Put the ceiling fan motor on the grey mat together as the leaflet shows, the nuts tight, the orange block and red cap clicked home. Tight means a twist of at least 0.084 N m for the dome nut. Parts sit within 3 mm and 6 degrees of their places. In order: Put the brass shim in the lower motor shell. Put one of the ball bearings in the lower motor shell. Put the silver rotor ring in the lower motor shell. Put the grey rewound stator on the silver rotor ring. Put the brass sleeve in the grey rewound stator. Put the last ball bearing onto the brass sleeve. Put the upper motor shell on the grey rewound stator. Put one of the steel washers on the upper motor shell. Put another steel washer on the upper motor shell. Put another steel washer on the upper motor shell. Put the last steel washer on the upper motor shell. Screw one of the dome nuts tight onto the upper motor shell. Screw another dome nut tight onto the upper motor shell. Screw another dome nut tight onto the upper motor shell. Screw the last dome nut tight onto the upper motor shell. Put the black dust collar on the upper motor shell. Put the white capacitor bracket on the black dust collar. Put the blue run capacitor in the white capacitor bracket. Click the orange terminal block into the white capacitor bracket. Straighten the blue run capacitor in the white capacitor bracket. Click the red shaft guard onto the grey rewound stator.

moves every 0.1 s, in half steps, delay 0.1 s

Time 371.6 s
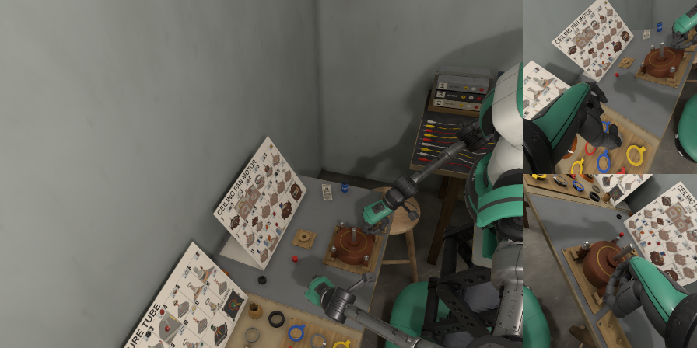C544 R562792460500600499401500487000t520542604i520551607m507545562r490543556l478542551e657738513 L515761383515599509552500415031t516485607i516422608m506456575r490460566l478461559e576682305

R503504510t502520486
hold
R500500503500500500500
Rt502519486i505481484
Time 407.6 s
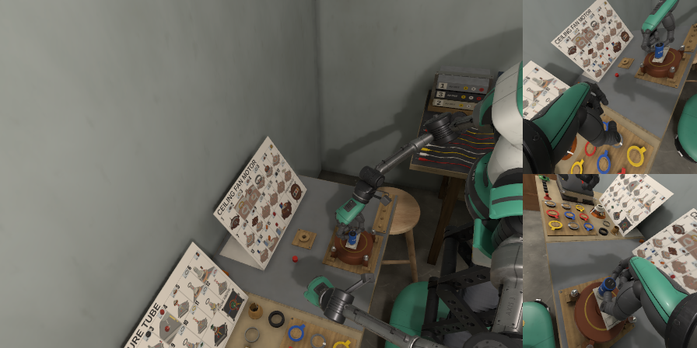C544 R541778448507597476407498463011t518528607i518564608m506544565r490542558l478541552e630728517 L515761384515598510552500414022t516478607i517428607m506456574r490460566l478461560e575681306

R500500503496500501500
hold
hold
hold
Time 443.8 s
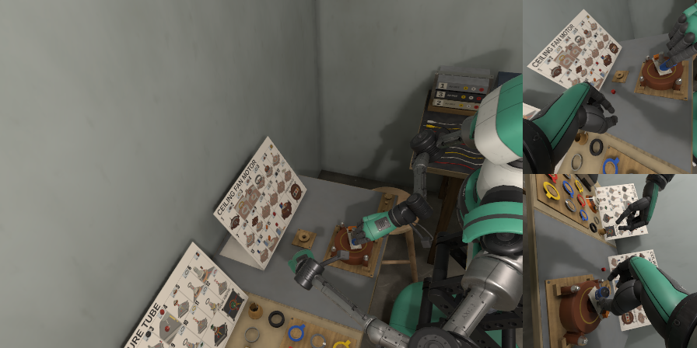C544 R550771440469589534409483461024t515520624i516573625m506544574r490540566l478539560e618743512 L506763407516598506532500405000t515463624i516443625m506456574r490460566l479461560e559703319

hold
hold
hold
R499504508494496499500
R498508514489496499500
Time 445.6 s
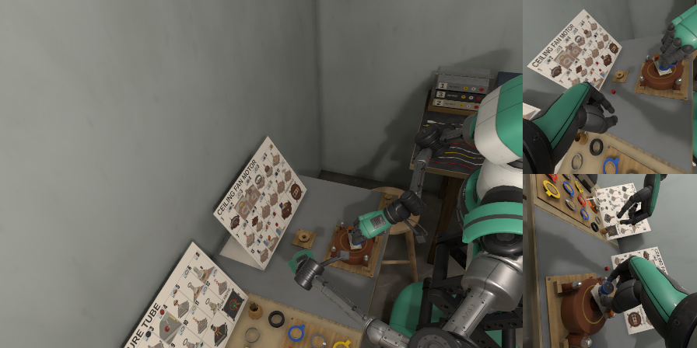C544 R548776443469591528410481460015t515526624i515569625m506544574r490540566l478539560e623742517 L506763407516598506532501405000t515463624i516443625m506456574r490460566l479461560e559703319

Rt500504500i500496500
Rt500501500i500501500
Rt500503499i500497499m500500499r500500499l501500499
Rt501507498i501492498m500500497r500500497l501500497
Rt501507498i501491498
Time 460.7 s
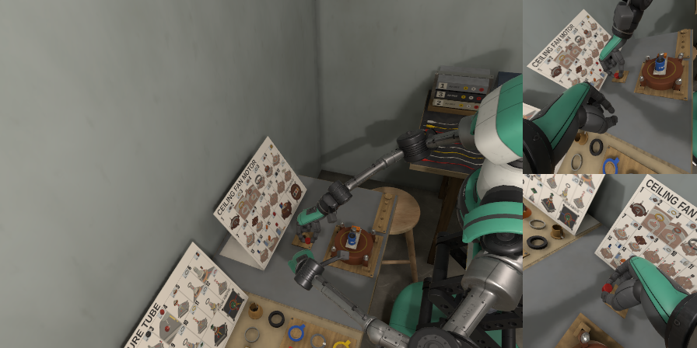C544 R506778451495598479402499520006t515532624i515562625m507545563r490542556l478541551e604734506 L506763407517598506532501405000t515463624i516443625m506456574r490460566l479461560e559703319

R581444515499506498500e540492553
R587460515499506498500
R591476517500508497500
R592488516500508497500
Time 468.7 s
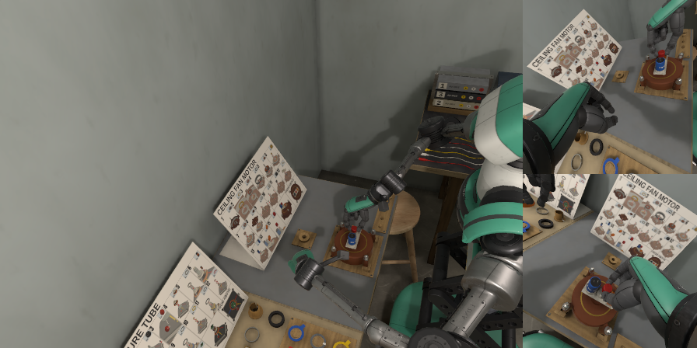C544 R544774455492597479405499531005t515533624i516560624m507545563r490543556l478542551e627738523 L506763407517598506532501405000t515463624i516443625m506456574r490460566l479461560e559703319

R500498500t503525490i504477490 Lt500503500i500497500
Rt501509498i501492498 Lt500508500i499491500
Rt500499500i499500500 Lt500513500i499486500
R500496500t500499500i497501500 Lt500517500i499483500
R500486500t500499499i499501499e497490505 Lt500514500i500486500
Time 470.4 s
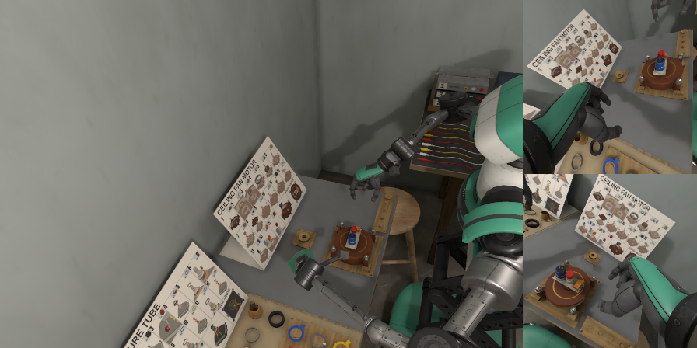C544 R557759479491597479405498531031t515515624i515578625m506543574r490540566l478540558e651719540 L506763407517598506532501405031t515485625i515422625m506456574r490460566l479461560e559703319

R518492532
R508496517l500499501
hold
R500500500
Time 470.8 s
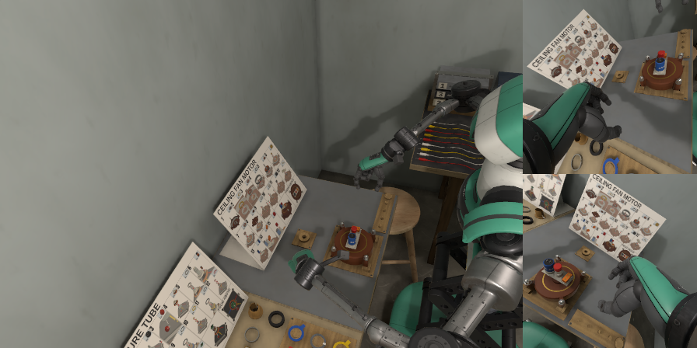C544 R560758485491597479405498531031t515515624i515578625m506543574r490540566l479539559e656715542 L506763407516598506532501405031t515485625i515422625m506456574r490460566l479461560e559703319

hold
hold
hold
hold
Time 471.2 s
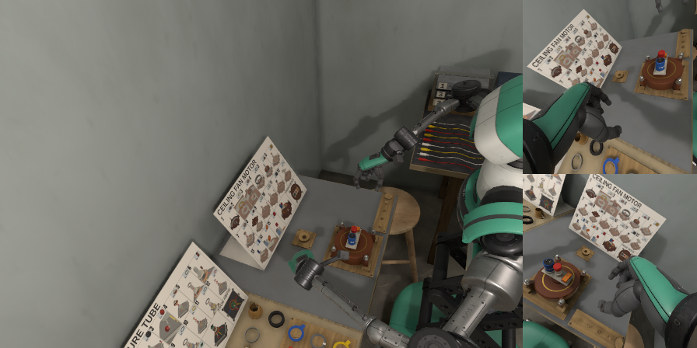C544 R560758485492597479405499531031t515515624i515578625m506543574r490540566l478539560e656715542 L506763407516598506532501405031t515485625i515422625m506456574r490460566l479461560e559703319

hold
hold
hold
hold
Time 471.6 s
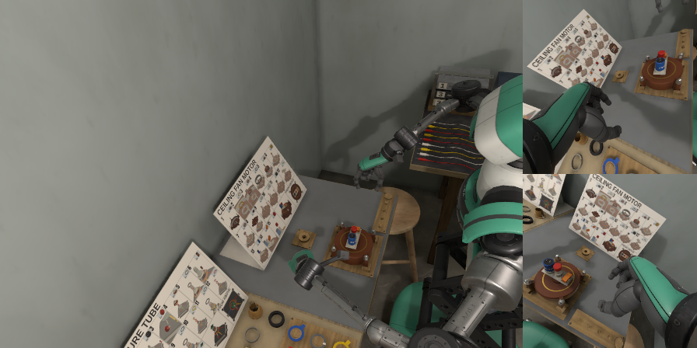C544 R560758485492597479405499531031t515515624i515578625m506543574r490540566l478539560e656715542 L506763407516598506532501405031t515485625i515422625m506456574r490460566l479461560e559703319

done
